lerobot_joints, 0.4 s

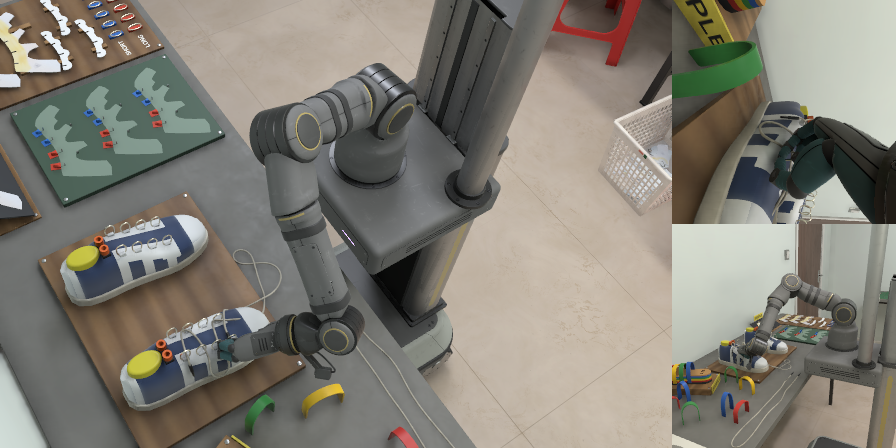R joints -8 61 47 104 72 -94 -76, 461 175 876, 15 -62 -77, 96 -10 26, 0, tips 15 32 91, 16 45 92, 5 36 63. Torso joints 577. Base. Camera 720 670 2103, -37 -41 -83, -82 56 9
{"j1.pos": -8.0, "j2.pos": 60.9, "j3.pos": 46.9, "j4.pos": 103.6, "j5.pos": 72.3, "j6.pos": -94.1, "j7.pos": -75.8, "grip.pos": 0, "thumb_x.pos": 14.8, "thumb_y.pos": 32.2, "thumb_z.pos": 90.9, "index_x.pos": 16.2, "index_y.pos": 45.0, "index_z.pos": 92.5, "middle_x.pos": 5.4, "middle_y.pos": 36.3, "middle_z.pos": 62.5, "t1.pos": 576.6, "forward.pos": 0.0, "left.pos": 0.0, "turn_left.pos": 0.0}

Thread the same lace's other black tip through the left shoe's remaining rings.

{"j1.pos": -7.5, "j2.pos": 61.2, "j3.pos": 47.3, "j4.pos": 104.3, "j5.pos": 70.7, "j6.pos": -90.0, "j7.pos": -77.6, "grip.pos": 0, "thumb_x.pos": 15.7, "thumb_y.pos": 40.2, "thumb_z.pos": 87.0, "index_x.pos": 17.2, "index_y.pos": 36.2, "index_z.pos": 87.6, "middle_x.pos": 5.4, "middle_y.pos": 36.4, "middle_z.pos": 59.1, "t1.pos": 576.4, "forward.pos": 0.0, "left.pos": -0.1, "turn_left.pos": 0.0}
